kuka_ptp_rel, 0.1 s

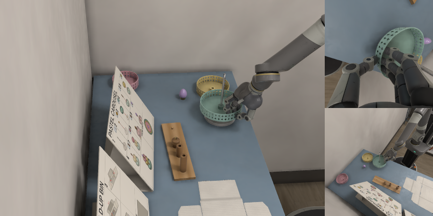R joints 12 12 16 130 -51 29 65, 550 -33 77, 35 -21 -91, 78 -47 41, 0, tips 0 -13 175, 30 15 178, 0 8 177, -30 13 179. Torso joints 694. Base. Camera 351 1480 1245, 26 -75 -61, -94 -34 1

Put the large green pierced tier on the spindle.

PTP_REL {A1 -0.54, A2 0.50, A3 -0.53, A4 0.20, A5 -1.11, A6 -0.58, A7 1.51}
